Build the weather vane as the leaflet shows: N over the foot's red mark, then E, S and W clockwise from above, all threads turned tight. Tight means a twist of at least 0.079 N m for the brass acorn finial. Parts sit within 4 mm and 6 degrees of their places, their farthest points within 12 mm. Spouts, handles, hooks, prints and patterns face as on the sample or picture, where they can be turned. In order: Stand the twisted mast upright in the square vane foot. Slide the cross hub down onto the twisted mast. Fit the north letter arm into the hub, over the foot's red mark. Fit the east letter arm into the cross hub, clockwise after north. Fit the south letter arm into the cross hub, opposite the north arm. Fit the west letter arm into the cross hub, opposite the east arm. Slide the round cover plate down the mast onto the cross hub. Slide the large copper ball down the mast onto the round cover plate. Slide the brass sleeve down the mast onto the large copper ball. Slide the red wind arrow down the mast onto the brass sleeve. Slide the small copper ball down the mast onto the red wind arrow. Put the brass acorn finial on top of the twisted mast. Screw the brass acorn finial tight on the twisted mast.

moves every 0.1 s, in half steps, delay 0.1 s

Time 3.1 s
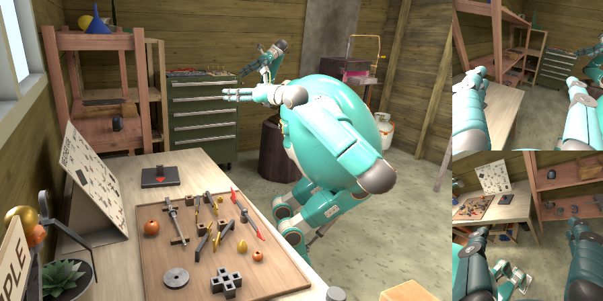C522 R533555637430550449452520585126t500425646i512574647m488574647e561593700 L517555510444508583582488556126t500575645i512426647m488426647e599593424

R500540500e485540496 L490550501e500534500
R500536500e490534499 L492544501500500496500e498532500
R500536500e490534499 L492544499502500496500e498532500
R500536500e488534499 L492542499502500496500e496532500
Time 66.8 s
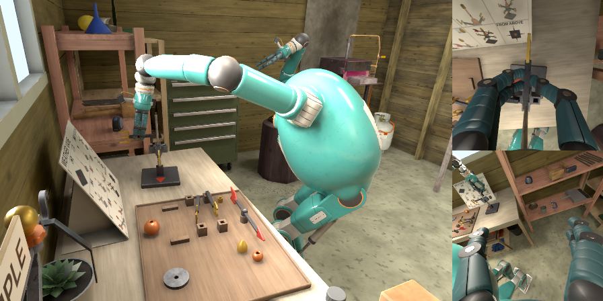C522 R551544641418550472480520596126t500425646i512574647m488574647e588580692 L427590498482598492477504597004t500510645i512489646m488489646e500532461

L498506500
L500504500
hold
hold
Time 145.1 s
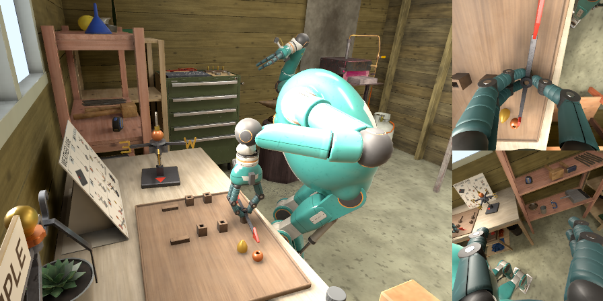C522 R551544641418550472480520596126t500425646i512574647m488574647e587580692 L516622435500600501595500530009t500514645i512490646m488487647e589567418

L500450502
L496442504498496504500
L487438513495484513500
L479436524494470521500t500487495m500512495
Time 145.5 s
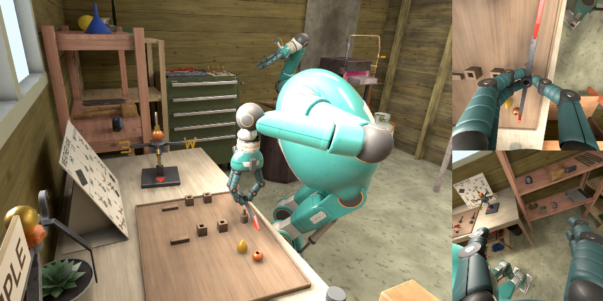C522 R551544641418550472480520596126t500425646i512574647m488574647e587580692 L515610436495600499593505535009t500514645i512490646m488487647e588564418

L469438533497458526500t500485494i500510496m500514494
L462444540501450530500t500484492i500512495m500515493
L457450545503446530500t500483492m500516493e473482493
L455454547507444527500
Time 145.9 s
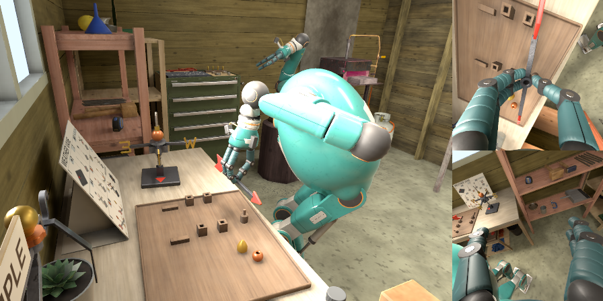C522 R551544641418550472480520596126t500425646i512574647m488574647e587580692 L506597445476597493572523565008t500514645i512490646m488487647e585562417

L455456547511444525500
L453458549515444523500
L453462549516444522500
L451464550518442520500
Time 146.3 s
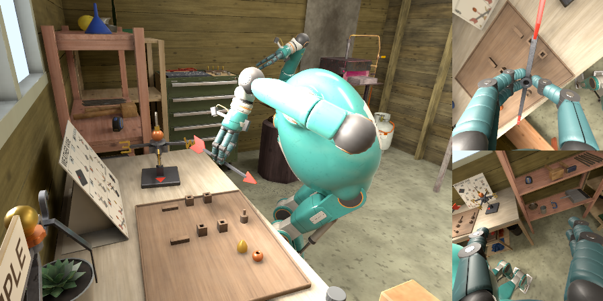C522 R551544641418550472480520596126t500425646i512574647m488574647e587580692 L496589455463592489535525590008t500514645i512490646m488487647e572557415

L451464550522442518500
L451464550524442518500
L451466550526444515500
L451468552525444511500
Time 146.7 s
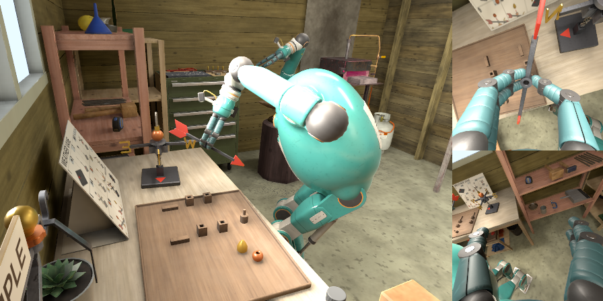C522 R551544641418550472480520596126t500425646i512574647m488574647e587580692 L485581466457590487491510599008t500514645i512490646m488487647e554550417

L449468552527442509500
L449470550527442507500
L451470550527444505500
L451470550528444503500
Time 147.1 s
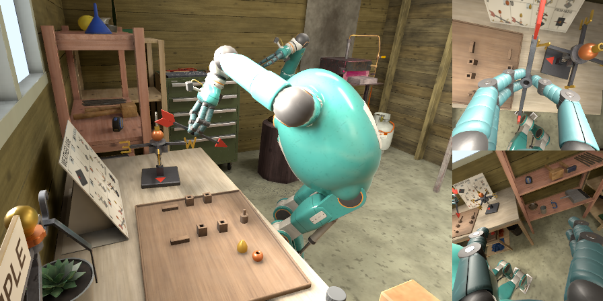C522 R551544641418550472480520596126t500425646i512574647m488574647e587580692 L474574477458590487450489586008t500514645i512490646m488487647e536543423

L449472550528444501500
L449474550528442497500
L451474550525442493500
L451474548525444491500
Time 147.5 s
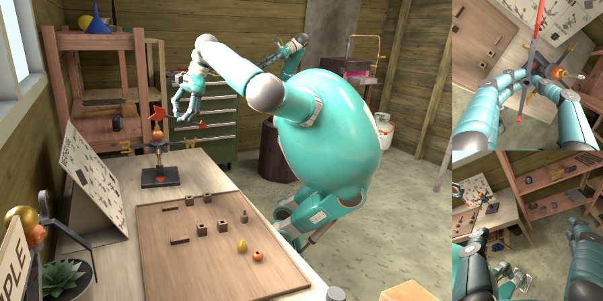C522 R551544641418550472480520596126t500425646i512574647m488574647e587580692 L463569488466593489419477553008t500514645i512490646m488487647e521537434

L451474548523444489500
L453476545521444486500e442486563
L453480545520444482500e445484568
L454484543518446478500e453482569
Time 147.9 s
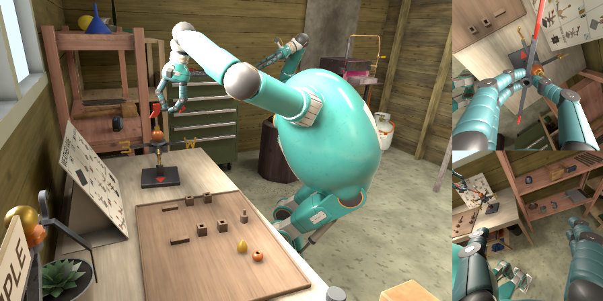C522 R551544641418550472480520596126t500425646i512574647m488574647e588580692 L453564498481598494402482511008t500513645i512490646m488487647e508533448

L460484537514454478500e463478566
L469490528510464479500e474478559
L480500518508476485500e484484540
L489506509505486491500e490494521
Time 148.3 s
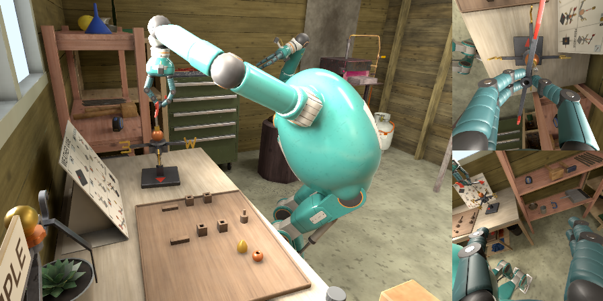C522 R551544641418550472480520596126t500425646i512574647m488574647e587580692 L446562505498600499402498482008t500514645i512490646m488487647e501529460

L494506503502494496500e497498508
hold
hold
hold
L497498494500494500500
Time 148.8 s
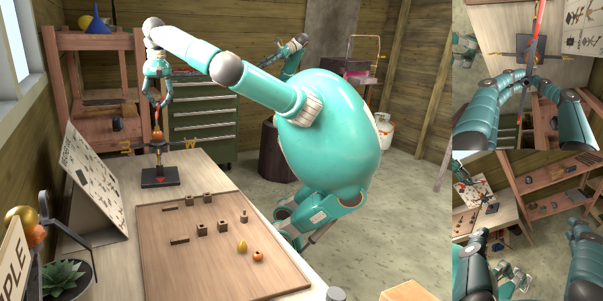C522 R551544641418550472480520596126t500425646i512574647m488574647e587580692 L445563505500600500402500479008t500514645i512490646m488487647e501529461

L493498487502488500500
L488502483502486498500
L486506481502484498500
L489508487502488498500
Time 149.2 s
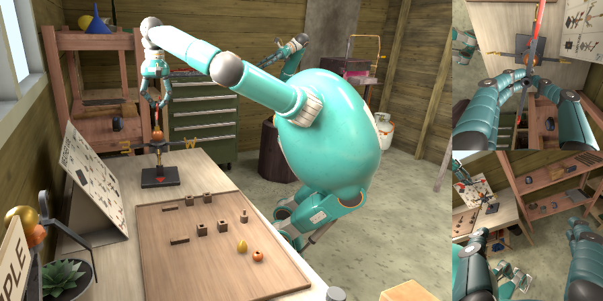C522 R551544641418550472480520596126t500425646i512574647m488574647e587580692 L443564502501600501404501471008t500514645i512490646m488487647e501529461

L495506492502494500500m500517492
L500504498
hold
hold
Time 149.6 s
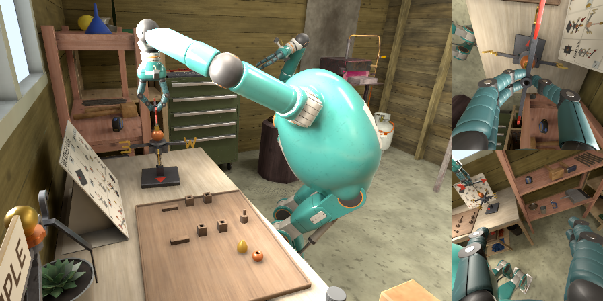C522 R551544641418550472480520596126t500425646i512574647m488574647e587580692 L442565501501600502406502466008t500514645i512490646m488487647e501529460

hold
L500500500
L500504500
L500508500
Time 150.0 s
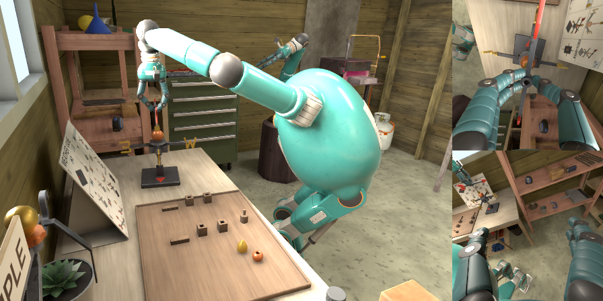C522 R551544641418550472480520596126t500425646i512574647m488574647e587580692 L442566501501600502406502467008t500514645i512490646m488487647e501530460

L500508500500500498500
L500510502
L500510502
L500506500
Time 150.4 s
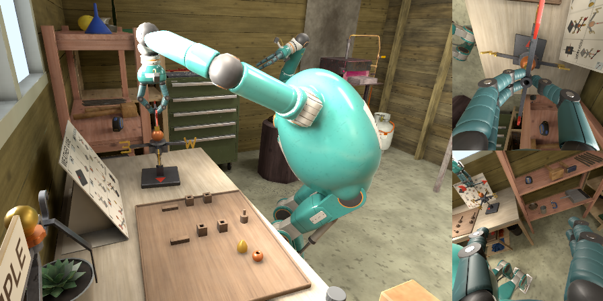C522 R551544641418550472480520596126t500425646i512574647m488574647e587580692 L442568501502600502406503467008t500514645i512490646m488487647e501530460

L500502498
L500500500
hold
hold
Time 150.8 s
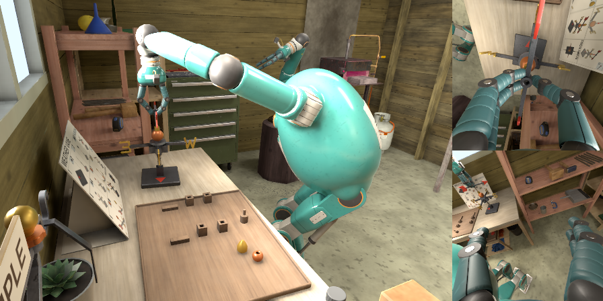C522 R551544641418550472480520596126t500425646i512574647m488574647e587580692 L442569501502600502406503466008t500514645i512490646m488487647e501530460

L500504500
L500514500
L500526500
L500532500
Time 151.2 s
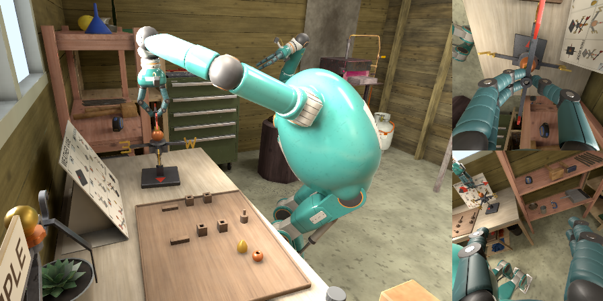C522 R551544641418550472480520596126t500425646i512574647m488574647e587580692 L442572501502600502406503466008t500514645i512490646m488487647e501531459

L500532498498500502500
L500528498
L500520500
L500510500
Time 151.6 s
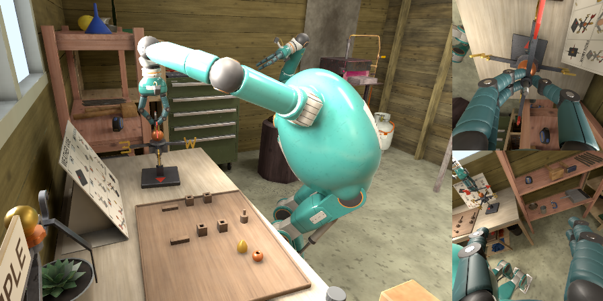C522 R551544641418550472480520596126t500425646i512574647m488574647e587580692 L442578501501600501406501466008t500514645i512490646m488487647e501533457

L500502500
hold
hold
L500500500t500492497i500506498m500509497
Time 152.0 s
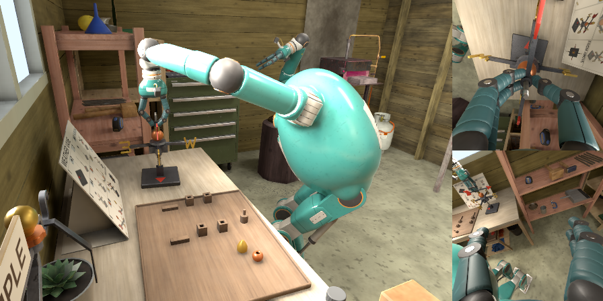C522 R551544641418550472480520596126t500425646i512574647m488574647e587580692 L442579501501600501406501466008t500514645i512490646m488487647e501533457

Lt500501500i500501500m500501500
Lt500501500i500498500m500499500
Lt500502500i500497500m500497500
Lt500503500i500496500m500496500
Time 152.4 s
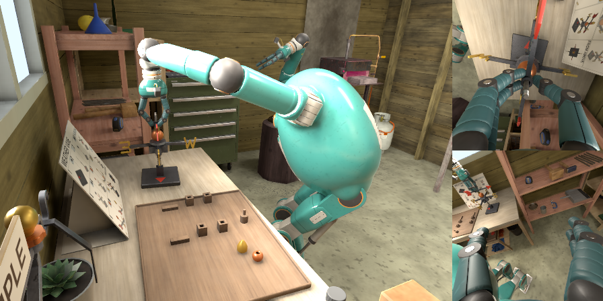C522 R551544641418550472480520596126t500425646i512574647m488574647e587580692 L442579501501600501406501466012t500516645i512488646m488486647e501533457

Lt500507500i500491500m500493500
Lt500506500i500491500m500493499
Lt500503500m500496499
Lt500501500m500498500
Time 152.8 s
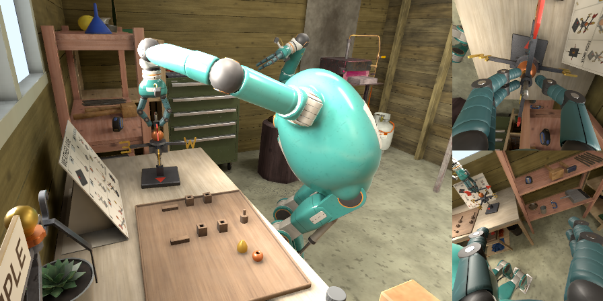C522 R551544641418550472480520596126t500425646i512574647m488574647e587580692 L442579501501600501406501466025t500522645i512480646m488479646e501533457

hold
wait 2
L500482500t500504500i500496500m500496500
L500460500e497496508
L500436502m500497500
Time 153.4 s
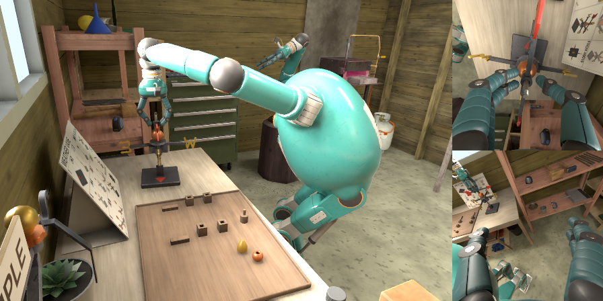C522 R551544641418550472480520596126t500425646i512574647m488574647e587580692 L442576501501600501406501466030t500524645i512477646m488477647e501532458

L504428496500500502500
L523446471494500517500
L544480445487502530500
L562506423484504534500
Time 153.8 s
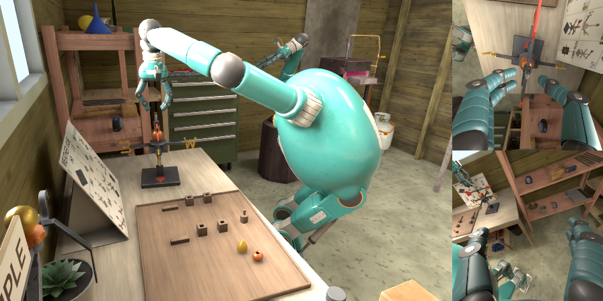C522 R551544641418550472480520596126t500425646i512574647m488574647e587580692 L445564497492600498406492467034t500526645i512475646m488475647e507530451

L571522412484504534500
L573530408483504528500
L574534407482504522500
L574536405484502518500e593558426
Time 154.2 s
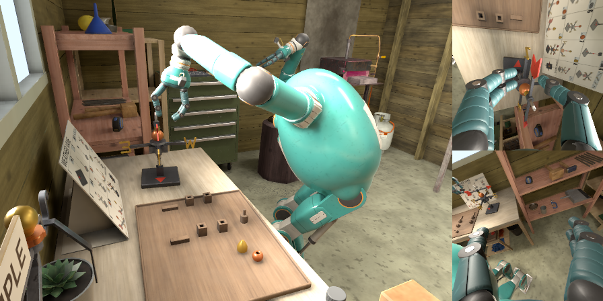C522 R551544641418550472480520596126t500425646i512574647m488574647e587580692 L460568477469594486410466472034t500526645i512475646m488475647e526540429

L574538405485502512500
L574538405485502508500
L573540408486502503500
L572542406488502499500e620542471
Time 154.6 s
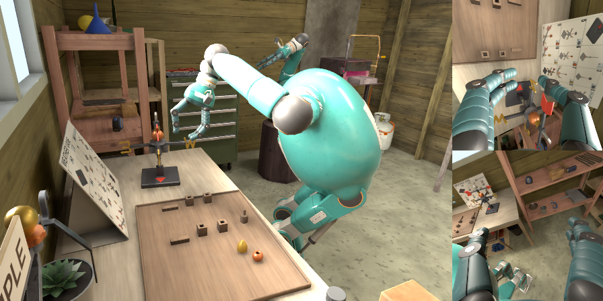C522 R551544641418550472480520596126t500425646i512574647m488574647e587580692 L476577457459588477414455478034t500526645i512475646m488475647e548555417

L570544406489502495500e635512483
L570542406491502491500e630514494
L570542406491500489500e611528504
L569546408492500485500e596526512
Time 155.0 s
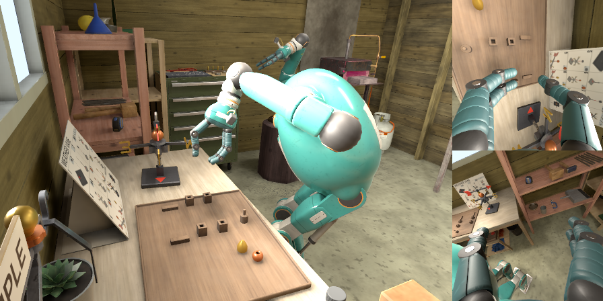C522 R551544641418550472480520596126t500425646i512574647m488574647e587580692 L491586436462588471411457483034t500526645i512475646m488475647e576560415

L569550408494500481500e584518517
L567550410493500477500e568512517
L565554411495498472500
L561558415497498470500
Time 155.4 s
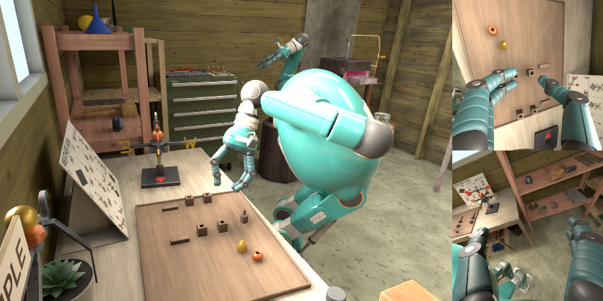C522 R551544641418550472480520596126t500425646i512574647m488574647e587580692 L506597416476591467406470485034t500526645i512475646m488475647e592563419

L558560421497498468500
L549560434499496468500e500502500
L537556450501496470500e489506495
L519548470500498480500
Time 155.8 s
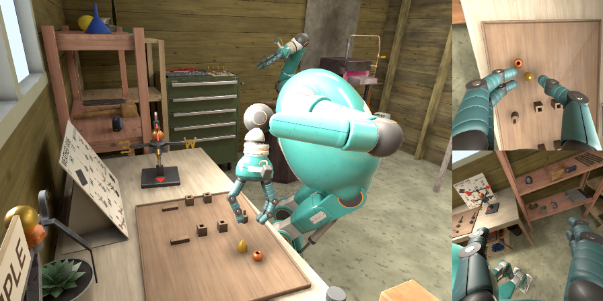C522 R551544641418550472480520596126t500425646i512574647m488574647e587580692 L518610400499594466402493483034t500526645i512475646m488475647e593563419

L509538487499498490500
L502522496500500496500
L500508500
hold
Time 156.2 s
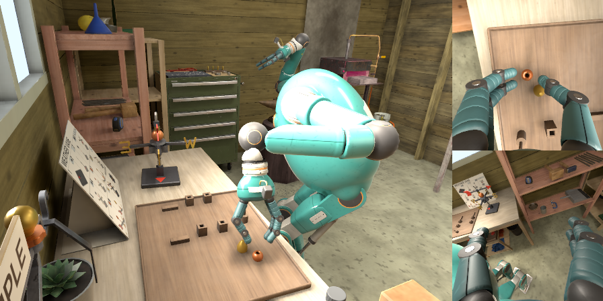C522 R551544641418550472480520596126t500425646i512574647m488574647e587580692 L521617397506594466402500483034t500526645i512475646m488475647e592563419

hold
L500506498
L500514496
L499524494
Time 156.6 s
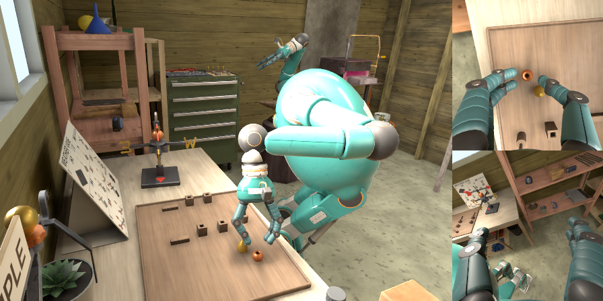C522 R551544641418550472480520596126t500425646i512574647m488574647e587580692 L520619397506594466401500483034t500526645i512475646m488475647e592564419

L499532494
L498534496
L500530500
L500522500
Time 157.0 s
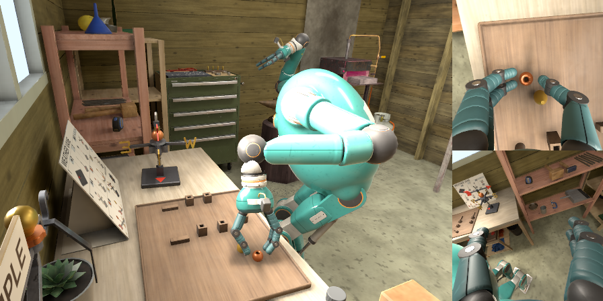C522 R551544641418550472480520596126t500425646i512574647m488574647e587580692 L520626396506594466402500483034t500526645i512475646m488475647e591566419

L500514500
hold
hold
L500500500t500496500i500503500m500505500
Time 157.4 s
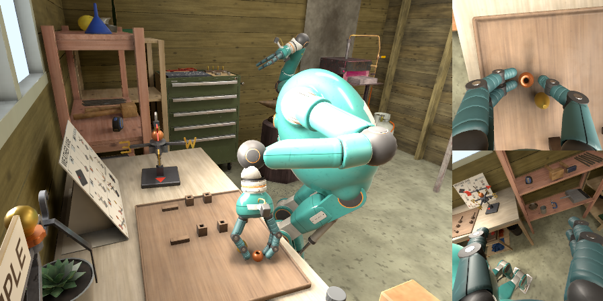C522 R551544641418550472480520596126t500425646i512574647m488574647e587580692 L520627396506594466402500483034t500526645i512475646m488475647e591567419

Lt500495500i500504500
Lt500495500m500506500
Lt500495500i500504500m500506500
Lt500495500i500504500m500506500
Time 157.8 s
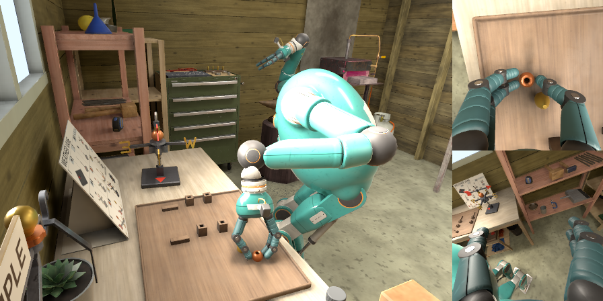C522 R551544641418550472480520596126t500425646i512574647m488574647e587580692 L520627396506594466402500483024t500521645i512479646m488481647e591567419

Lt500495500i500504500m500506499
Lt500501500i500504501m500501500
Li500504500m500500499
Li500504500
